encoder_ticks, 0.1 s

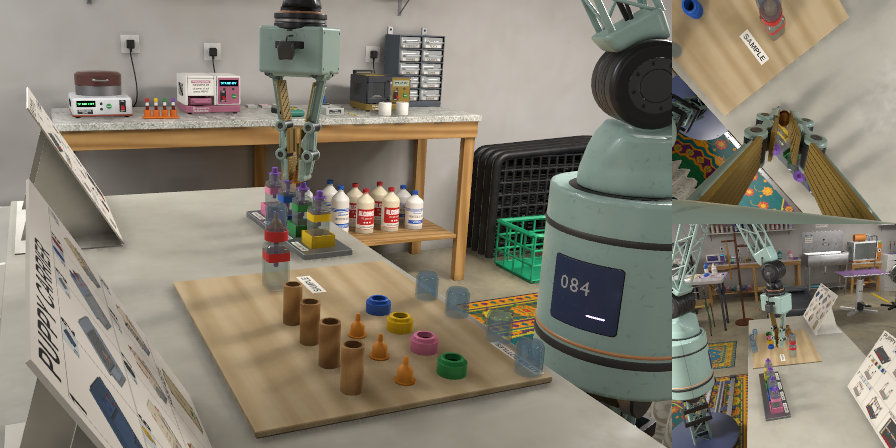R joints 47 25 128 3 27 -75, 424 -417 175, 2 2 -100, 42 -91 -1, 15. Torso joints 154. Base. Camera 1223 564 418, -65 -71 -26, -74 67 3
2588,2335,3499,2084,2357,1192,15,154,0,0,2048

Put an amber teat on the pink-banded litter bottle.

2634,2343,3470,2048,2375,1211,13,154,0,0,2048
